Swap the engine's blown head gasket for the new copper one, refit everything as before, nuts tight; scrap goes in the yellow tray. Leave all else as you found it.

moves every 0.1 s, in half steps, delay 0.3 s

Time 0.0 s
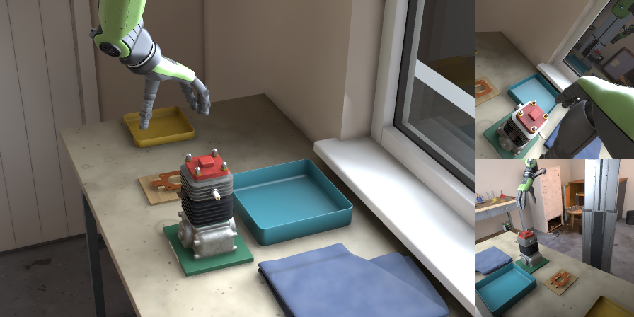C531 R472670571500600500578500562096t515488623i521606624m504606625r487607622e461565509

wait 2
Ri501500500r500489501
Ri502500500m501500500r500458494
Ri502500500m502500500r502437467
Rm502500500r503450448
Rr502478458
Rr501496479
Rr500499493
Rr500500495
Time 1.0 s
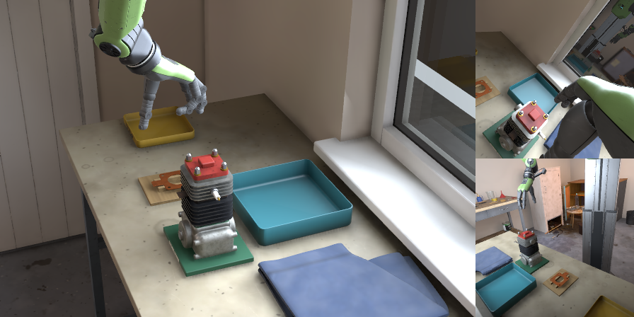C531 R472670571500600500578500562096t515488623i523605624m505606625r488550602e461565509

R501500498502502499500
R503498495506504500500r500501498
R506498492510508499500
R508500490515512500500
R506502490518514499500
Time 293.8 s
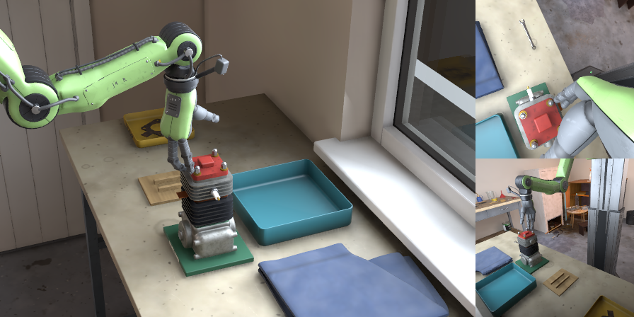C531 R484695586531580551460560430096t515488623i524605625m505606625r490540566e412654554

R514500521499436502500
R496498518501482502500
R489498507502540499500
R495498495503584497500
R496502493504604499500m498497500
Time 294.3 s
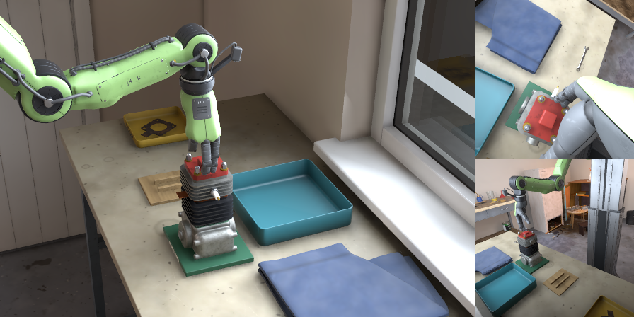C531 R486695588486582555521557420096t515488623i523605624m506607626r490540566e418650553

R494502500504610501500m496496500
R494502510505612503500m494495501
R498498515504596501500m496494501
R481500505502524501500m499499501
R468502496498446501500
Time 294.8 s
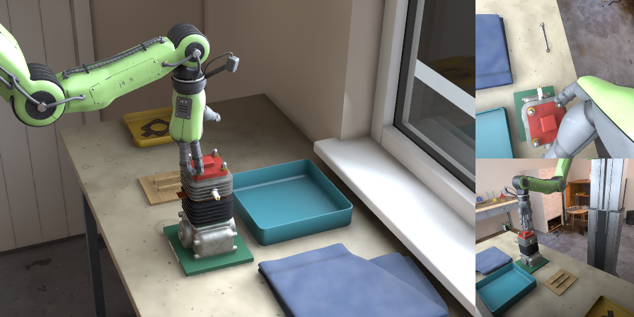C531 R487695586531580551460560430096t515488623i525607624m507608624r490540566e415652554

R480502487494404500500i498496501m501501500
R503500487494394500500i500499500
R521500501494392502500i501501500
R527502516497398503500
R514500521499434502500
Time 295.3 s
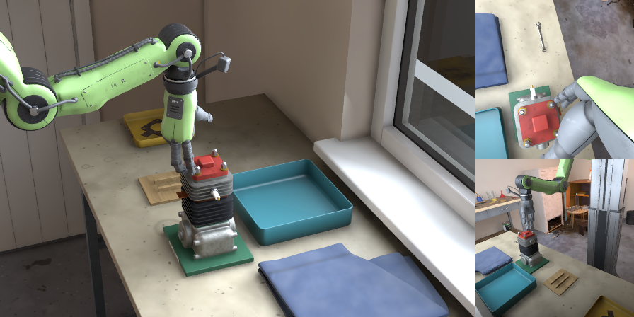C531 R483695585521581555475558423096t515488623i523604625m506606626r490540566e412654553

R497500519502482501500
R491498506502540499500
R495498495503584497500
R496500493504604499500
R494502500504610501500m496497501
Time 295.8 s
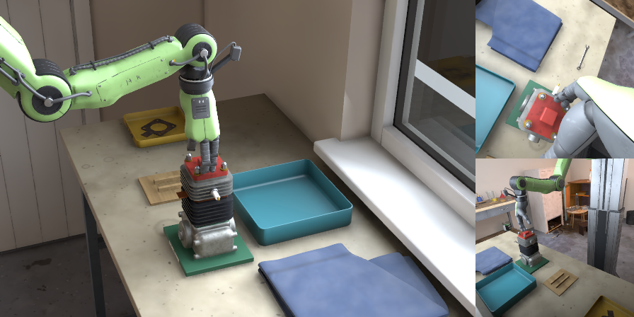C531 R486695589489582556517557420096t515488623i524606624m507607625r490540566e418650554

R494502510505610503500m493495501
R495498514504598501500m495493502
R481500505502526501500i497497501m499498501
R468502496498448501500i495495502m501501500
R480502487494404500500
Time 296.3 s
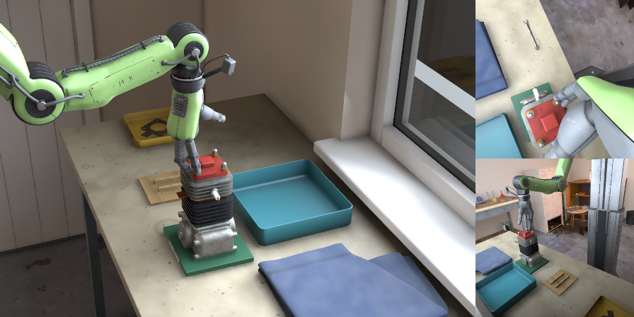C531 R488695587536580548454560434096t515488623i527608623m507607625r490540566e415652555

R503500487494392500500
R521500501494390502500i501500500
R527500516497398503500i501501500
R514500521499436502500
R496500518502482501500
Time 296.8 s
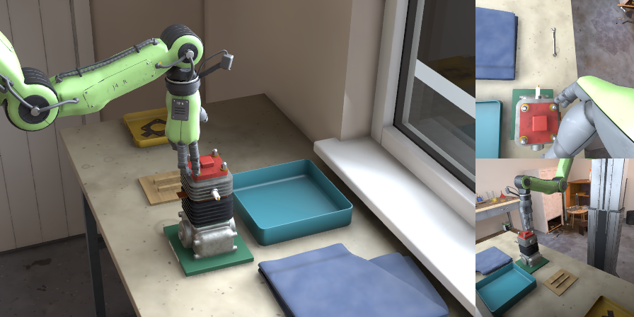C531 R484695585509582557491557419096t515488623i523605625m506606625r490540566e413653552

R491500506502540499500
R497498495503584497500
R496500493504604499500
R494502500504608501500m496497501
R492502510505610503500m494496501
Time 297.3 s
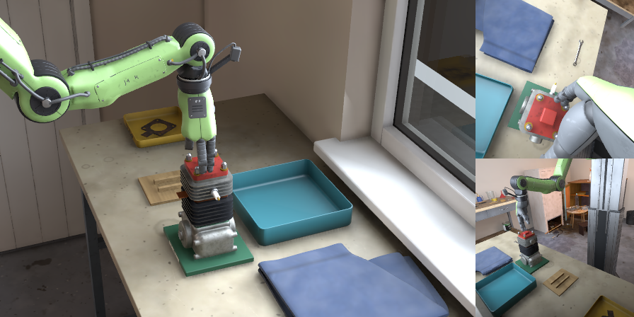C531 R486695589499582558505558418096t515488623i524606624m509608625r490540566e417651554

R496498516505598503500m495493502
R481500505502526501500m498498500
R468500496498446501500i496495502m501500500
R479502485494404500500
R504500484494392500500i500499500m501501500
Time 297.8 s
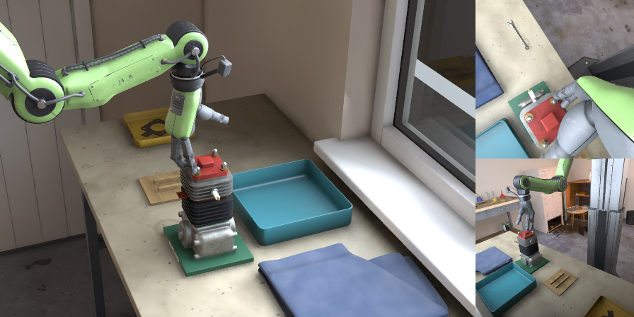C531 R488694587544580541442560445096t515488623i526610623m505605626r490540566e415652556

R521502501494390502500
R527500516497398503500
R514500521499436502500
R497500519502482501500
R491500506504540499500
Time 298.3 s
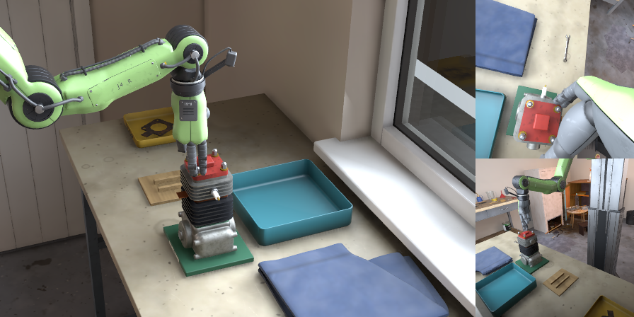C531 R485695586498582557506557418096t515488623i523602626m506606625r490540566e415652552

R497498495503584497500
R496500493504604499500
R494500500504610501500m496497501
R492502510505612503500m496496501
R496500516505596503500m495493501
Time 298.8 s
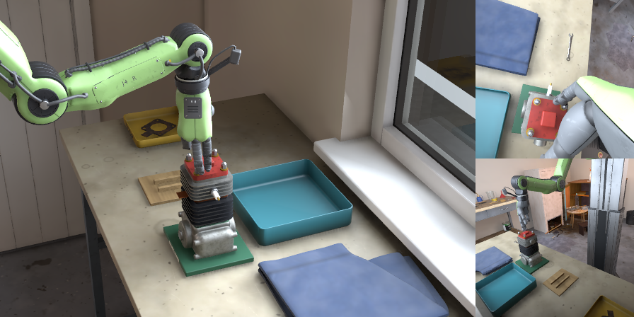C531 R487695588504581558498558419096t515488623i523601626m510609625r490540566e416651554

R479502508502524501500i497504498m498497500
R461504500499448502500i495505498m499500500
R468504496494406502500i494506498m501502500
R495500495494402500500i495505498
R507500494496436501500i499503499
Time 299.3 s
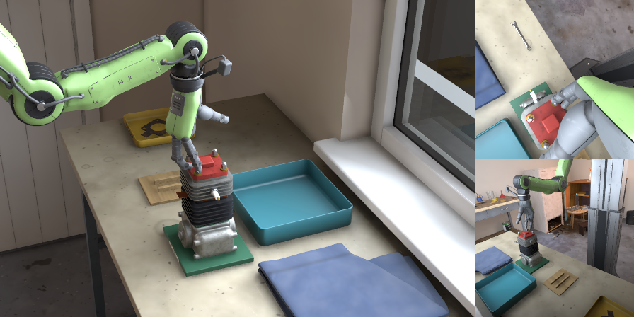C531 R487694585540580545449560438096t515488623i529602625m505605625r490540566e414652555

R506502498498476501500
R502502499
hold
hold
hold
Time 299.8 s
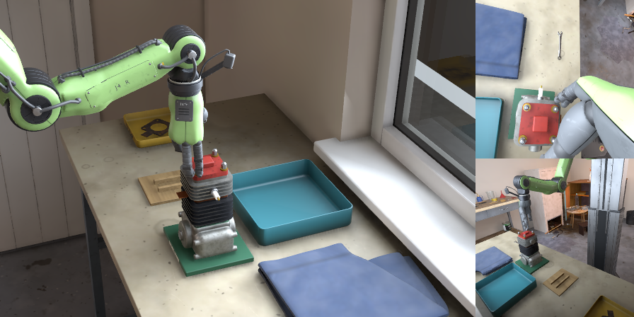C531 R484695585510582556490557419096t515488623i523606624m506606625r490540566e414653551

R515500508499456502500
R524502519497420505500
R514500521499436502500
R497500519502482501500
R492498508504538499500
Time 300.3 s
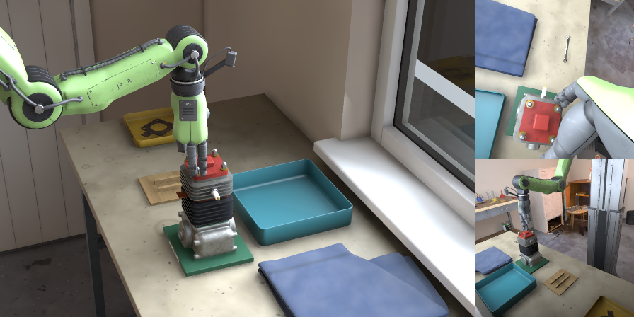C531 R485695586498582557506557418096t515488623i523606624m506606625r490540566e415652552

R495498497503584497500
R496500493504606499500
R495502497504610501500m496496501
R494502508505610503500m493495501
R496498516505596503500m495493502
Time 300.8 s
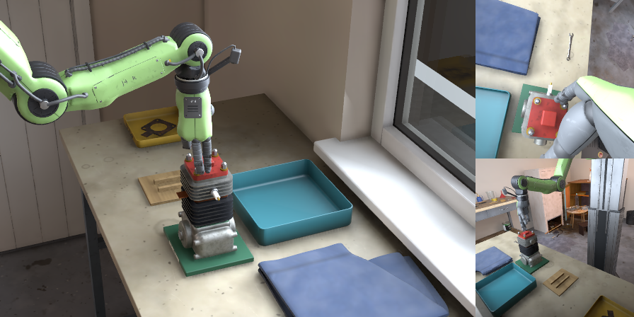C531 R487695588510581558491559419096t515488623i524606624m512609624r490540566e416651554

R481500507502526501500i498498501m498497501
R468502496498448501500i496495502m501500500
R480502487494404500500m501502500
R502500485494392500500i500499500
R521500501494390502500
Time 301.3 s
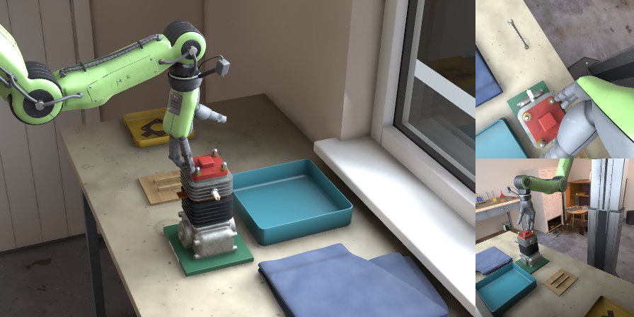C531 R486695587540580545448560439096t515488623i524607624m505604626r490540566e414652555

R527500516497398503500
R514500521499436502500
R497500519502482501500
R491500506504538499500
R496498493503584497500
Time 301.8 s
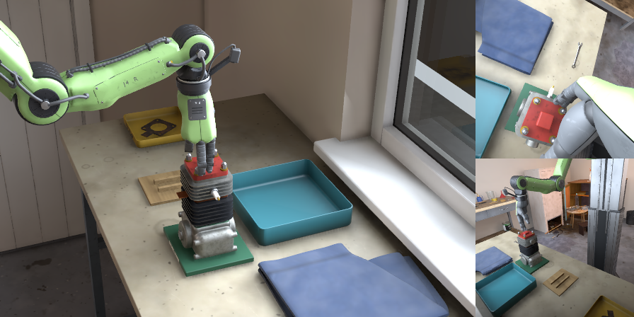C531 R486695587489582555518557419096t515488623i523601626m506606626r490540566e417651553

R496500493504606499500m498498500
R494502500505610503500m496498500
R492500508505610503500m493495501
R495498514505596503500i500505498
R479502506501526504500i497507498
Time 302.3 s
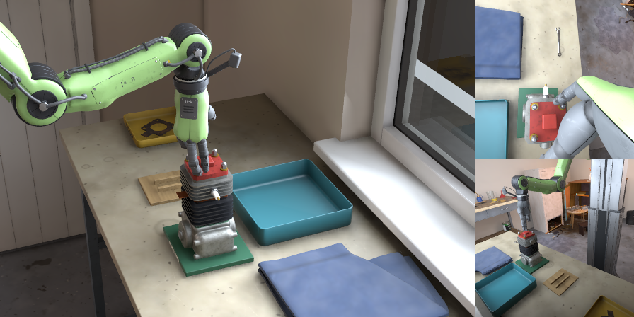C531 R488695587521581555475559423096t515488623i523601626m511612624r490540566e416652553

R460504498499448502500i493508497m501500500
R467504492494406502500i492510497
R492504494494394502500i494507497
R518500506494392502500i500502499
R527502517497398503500i501499501
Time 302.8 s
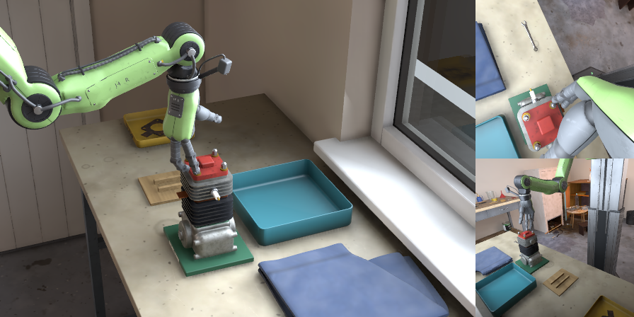C531 R484695585531581550460559430096t515488623i525604625m505606625r490540566e413653554

R516502523499434504500i502498501
R497502519502482501500i501498501
R489500507504540499500
R495496495503584497500
R496500493504604499500
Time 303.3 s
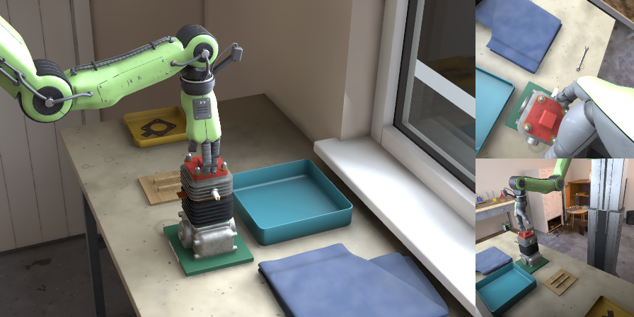C531 R486695588487582555520557420096t515488623i523607624m506606625r490540566e418650553

R495502497504610501500m496498500
R493502504505612505500m492498500
R484502510504598507500m490499501
R459502511502528508500m487499501
R439502510498452507500i498501500m484499501
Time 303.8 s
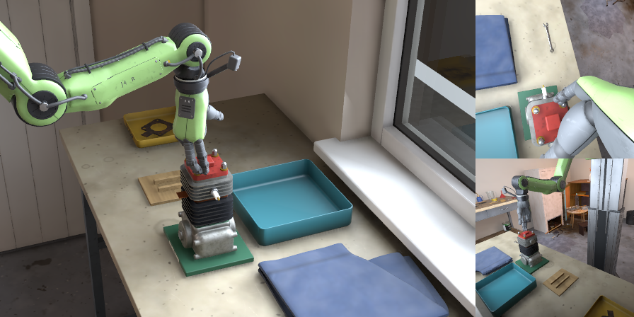C531 R490694586532579551463561430096t515488623i525605624m515607625r490540566e415652554

R449504510495408505500m483501500
R492496502494404502500m498500500
R509502495494438502500m503501500
R509504495499476502500i499500500m505501500
R501502498
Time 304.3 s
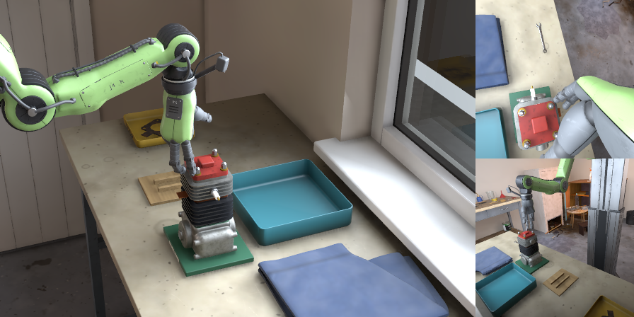C531 R483694585521581555476558423096t515488623i525605624m501605626r490540566e412654552

hold
hold
hold
R498490499501484496500
R489476499502464493500
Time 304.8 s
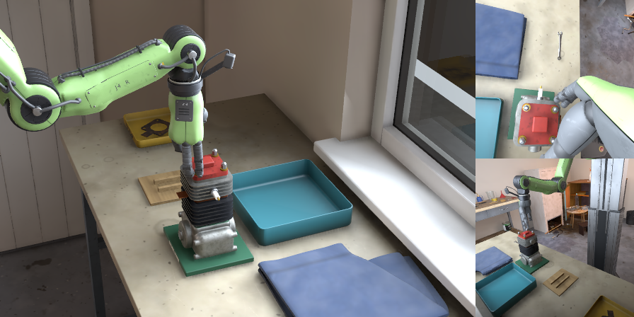C531 R484695585510582556490557418096t515488623i524606624m506606626r490540566e414653551

R477468500501444487500
R469468502500430484500
R463476500498418478500
R461482500495412474500
R460488496491412473500
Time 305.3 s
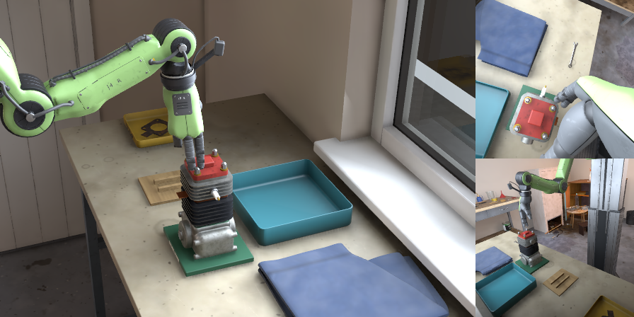C531 R480690584498581558519557420096t515488623i524606624m506606626r490540566e411655549

R459488494488412472500
R458488491483414469500
R458484489481414468500
R458482484476416465500
R460480484474420466500
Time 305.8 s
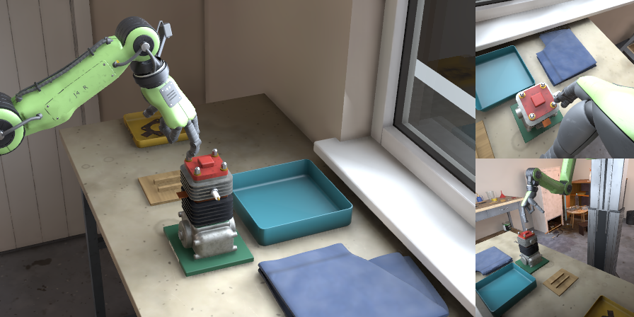C531 R469685582478589541582540459096t515488623i524606624m506606626r490540566e399661544

R464478481472428466500
R469478484473436468500
R477482485479452475500
R485486492483468482500
R493492496491482490500
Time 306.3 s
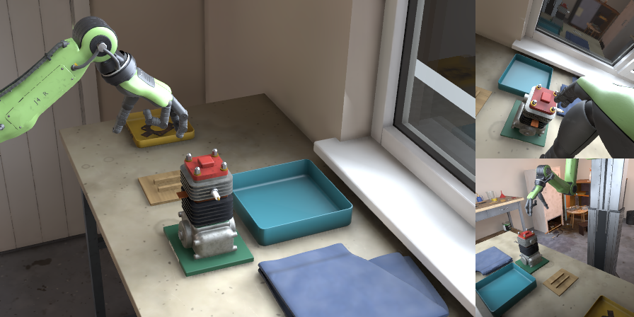C531 R460680576491599506597508521096t515488623i524606624m506606626r490540566e384664537

hold
hold
hold
hold
hold
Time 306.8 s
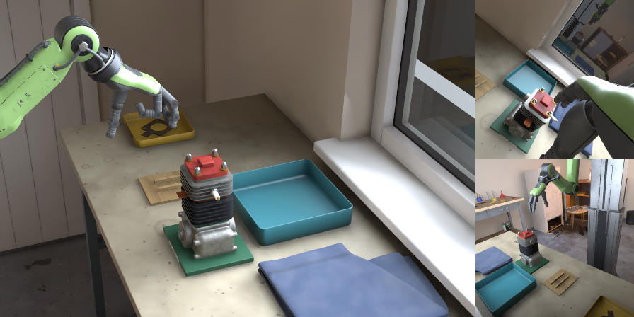C531 R457678574503600495591499541096t515488623i524606624m506606626r490540566e378665535

hold
hold
hold
hold
hold
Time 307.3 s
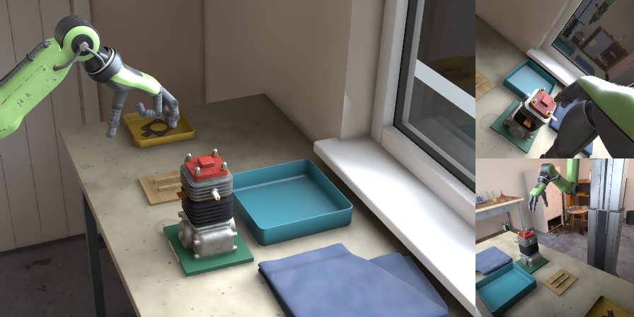C531 R457678574503600495591500541096t515488623i524606624m506606626r490540566e378665535

hold
hold
hold
hold
hold
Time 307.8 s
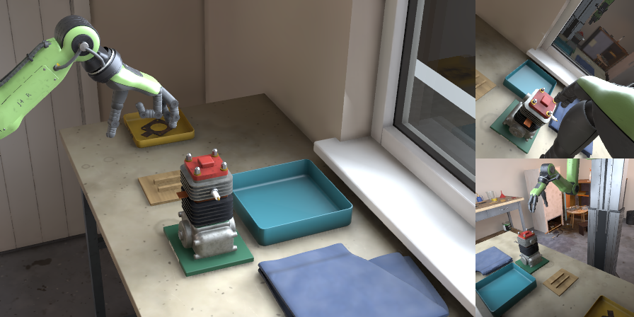C531 R457678574503600495591500541096t515488623i524606624m506606626r490540566e378665535

done
